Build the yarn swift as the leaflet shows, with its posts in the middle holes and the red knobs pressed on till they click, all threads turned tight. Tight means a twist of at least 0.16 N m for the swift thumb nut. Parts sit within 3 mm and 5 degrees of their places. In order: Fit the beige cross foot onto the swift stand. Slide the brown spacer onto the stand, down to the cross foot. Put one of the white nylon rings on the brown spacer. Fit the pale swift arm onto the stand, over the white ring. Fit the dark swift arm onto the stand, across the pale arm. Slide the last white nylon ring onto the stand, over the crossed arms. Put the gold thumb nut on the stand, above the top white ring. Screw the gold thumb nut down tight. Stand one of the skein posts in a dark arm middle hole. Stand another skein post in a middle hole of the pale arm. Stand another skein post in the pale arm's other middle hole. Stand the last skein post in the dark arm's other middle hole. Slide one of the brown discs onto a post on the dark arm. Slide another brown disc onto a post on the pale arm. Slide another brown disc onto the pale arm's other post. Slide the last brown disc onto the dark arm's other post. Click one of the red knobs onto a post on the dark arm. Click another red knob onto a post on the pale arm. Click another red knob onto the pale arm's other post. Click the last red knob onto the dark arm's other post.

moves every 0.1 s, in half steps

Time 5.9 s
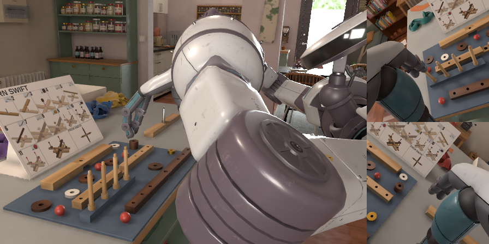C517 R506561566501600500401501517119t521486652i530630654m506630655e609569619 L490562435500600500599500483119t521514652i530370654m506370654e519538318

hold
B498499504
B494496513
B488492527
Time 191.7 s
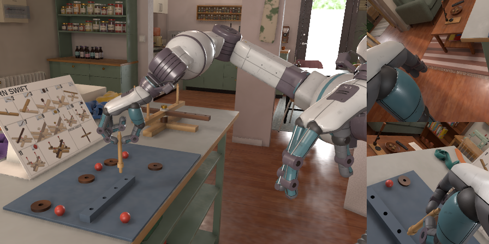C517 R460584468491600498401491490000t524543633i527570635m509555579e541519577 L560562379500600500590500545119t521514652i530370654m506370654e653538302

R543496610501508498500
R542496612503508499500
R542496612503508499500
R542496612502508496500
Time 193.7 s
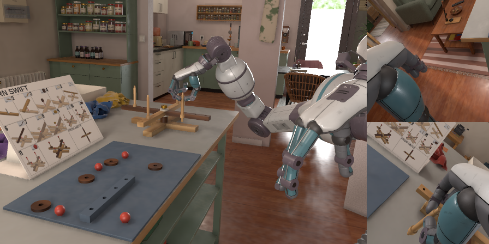C517 R502577581491600501402491517000t524543633i527570635m509556579e599608618 L560562379500600500590500545119t521514652i530370654m506370654e653538302

R541492613503508499500e574500520
R542492612503508499500e569498515
R540494611e559504509
R540498606501504498500e560500510
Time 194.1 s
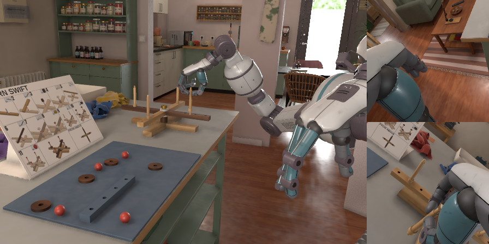C517 R511575604491600503403491522000t524543633i527570635m509556579e613608622 L560562379499600500590500545119t521514652i530370654m506370654e653538302

R535502594500502500500e557498508
R526510569e550502504
R515518543
R506516519
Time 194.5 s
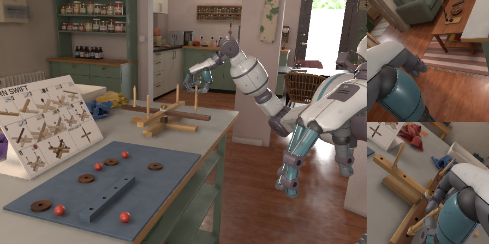C517 R517577619491600502403491522000t524543633i527570635m509556579e623609622 L560562379499600500590501545119t521514652i530370654m506370654e653538302

hold
hold
Rt503506498
hold
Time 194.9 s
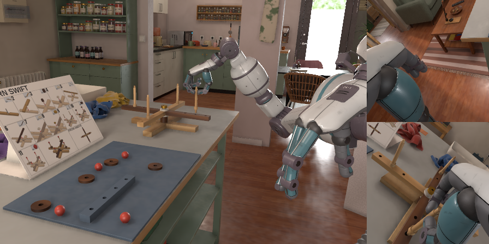C517 R517578620491600503403491523000t524543633i527570635m509556579e623610622 L560562379500600500590500545119t521514652i530370654m506370654e653538302

hold
R498502499
R499506497
R497510496
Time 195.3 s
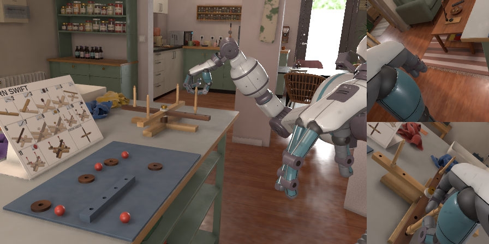C517 R517578619491600503403491523000t526543633i527570635m509556579e623610622 L560562379500600500590500545119t521514652i530370654m506370654e653538302

R498512499
R500514500
R500514500
R500512500
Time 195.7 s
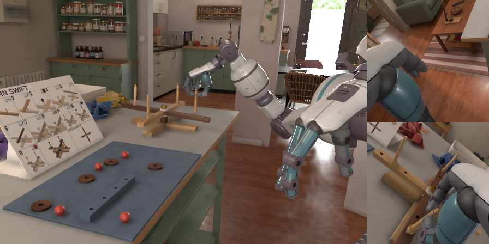C517 R516581619491600503403491523000t526543633i527570635m509556579e625611621 L560562379500600500590500545119t521514652i530370654m506370654e653538302

R500510500
R500512500
R500514500
R500498500t500505498i501494497
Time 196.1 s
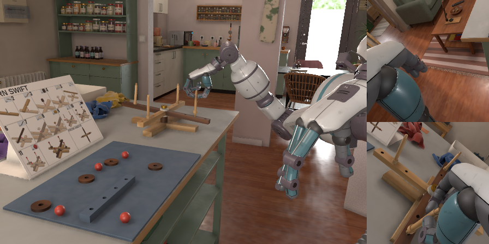C517 R517582619491600503403490523000t526543633i527570635m509556579e625612621 L560562379500600500590500545119t521514652i530370654m506370654e653538302

hold
hold
hold
R500500500
hold
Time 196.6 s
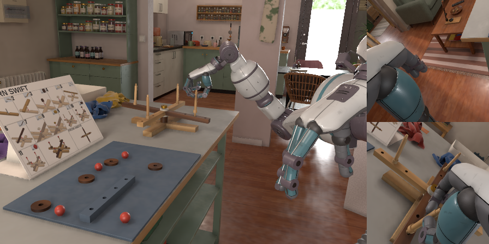C517 R516582619491600503403491523000t525543633i527570635m509556579e625612621 L560562379500600500590500545119t521514652i530370654m506370654e653538302

R497496501
R497482501
R499476502
R500482500
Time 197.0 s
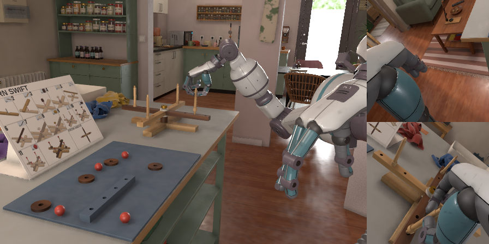C517 R516579619491600503403491522000t525543633i527570635m509556579e623610622 L560562379500600500590500545119t521514652i530370654m506370654e653538302

hold
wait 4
R502500501
hold
hold
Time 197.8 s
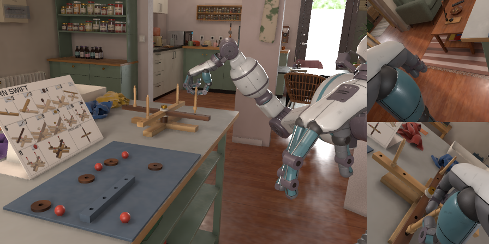C517 R516578619491600503403491523000t525543633i527570635m509556579e623610622 L560562379500600500590500545119t521514652i530370654m506370654e653538302

hold
R499502497506500497500
R498506495510500494500
R498504495509500496500
hold
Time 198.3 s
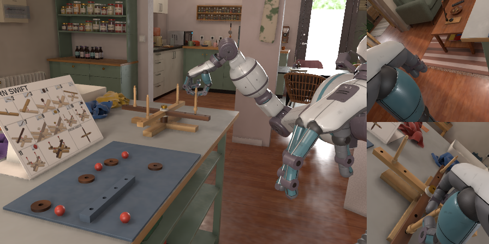C517 R516579619494600508403492522000t525543633i527570635m509556579e623609623 L560562379500600500590500545119t521514652i530370654m506370654e653538302

hold
hold
R500500500
R498502499
R498504499
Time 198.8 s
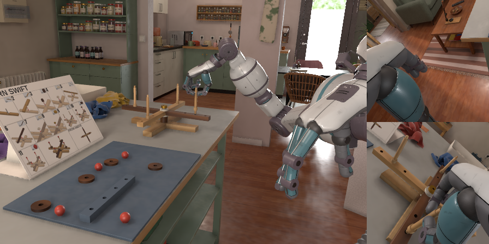C517 R516579619494599508403492522000t525543633i527570635m509556579e623609622 L560562379500600500590500545119t521514652i530370654m506370654e653538302

R500506500
R500510500
R500512500
R501514498
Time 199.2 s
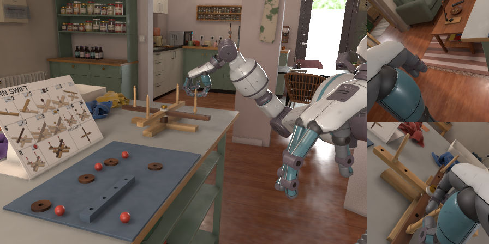C517 R516581619493599508403492522000t525543633i527570635m509556579e624609622 L560562379500600500590500545119t521514652i530370654m506370654e653538302

R501514498
R500512500
R500512500
R500510500
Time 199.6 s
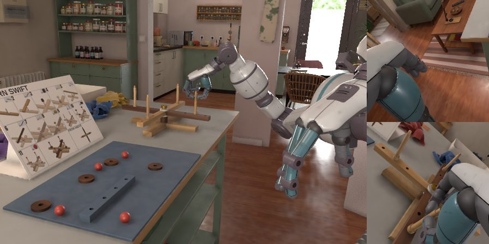C517 R516584619494599508403492522000t525543633i527570635m509556579e625611622 L560562379500600500590500545119t521514652i530370654m506370654e653538302

R500508500
hold
hold
hold
R500498500t500503499i500497498
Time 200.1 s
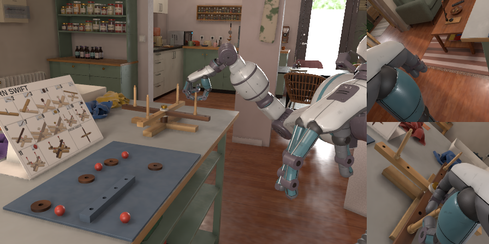C517 R516585619493599508403492522000t525543633i527570635m509556579e626611621 L560562379500600500590500545119t521514652i530370654m506370654e653538302

Rt500501500i500499500
Rt500499500i500501500
hold
Rt500499500i500501500
R500494500t500498500i500501500
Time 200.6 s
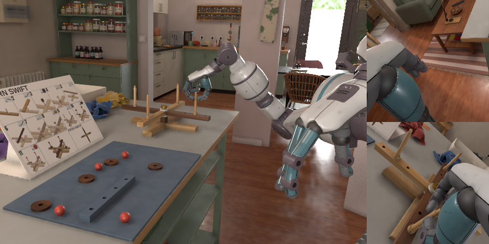C517 R516584619494599508403492522002t525542633i527571636m509556579e626611622 L560562379500600500590500545119t521514652i530370654m506370654e653538302

R500470500t500495500i499505500
R496442495t500492500i499510499m500499506
R485420481m500500507
R473416462t500501500i500501500m500500507
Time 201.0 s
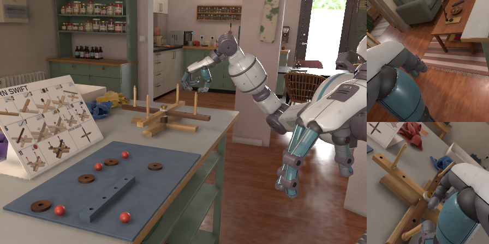C517 R514572616493599508403492522013t525534633i526581635m509555585e619606623 L560562379500600500590500545119t521514652i530370654m506370654e653538302

R454438438498498499500t499500500i500501500m500500507e434436512
R441470420498496499500t499496500i499504500m500499506
R436502413498494499500t500491502i499509500m500499505
R437520411498494499500t500489502i498511500
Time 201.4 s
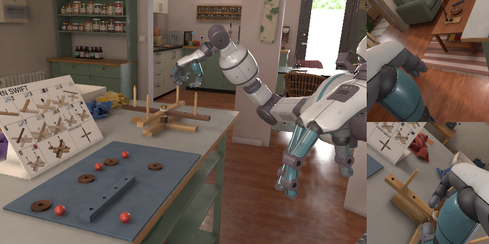C517 R503567600494600507402493519020t524529634i525586635m509554592e607595625 L560562379500600500590500545119t521514652i530370654m506370654e653538302

R438532414496494500500t499490505i498511504
R438536414496494500500t499494503
R438540414496494500500e469470499
R436540413497494501500e467466498
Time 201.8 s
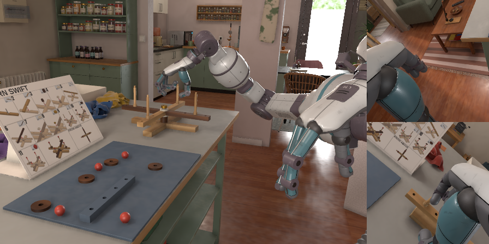C517 R490575583495600504401495516033t523522638i524595639m509554592e599589625 L560562379500600500590500545119t521514652i530370654m506370654e653538302

R438540414497494501500e463466496
R438538414495494502500e458464493
R438540414495494502500e455460491
R437540415496494500500
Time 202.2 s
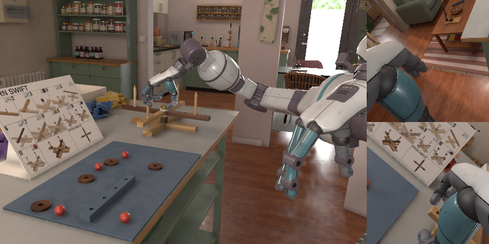C517 R477582565496600502401495512033t523521638i524595639m509554592e590581623 L560562379500600500590500545119t521514652i530370654m506370654e653538302

R437540415496494500500
R438538414495494502500
R438538414496494503500
R438538414497494501500
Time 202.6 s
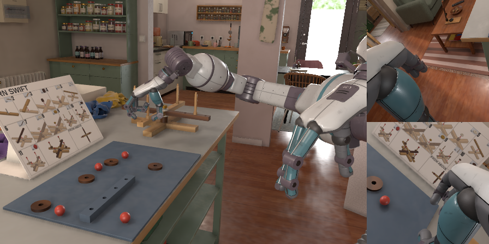C517 R465590547497600500400497508033t523521638i524595639m509554592e578571619 L560562379500600500590501545119t521514652i530370654m506370654e652538302

R437540415497494501500
R437540415496494500500
R437540415495494502500
R438540414495494502500
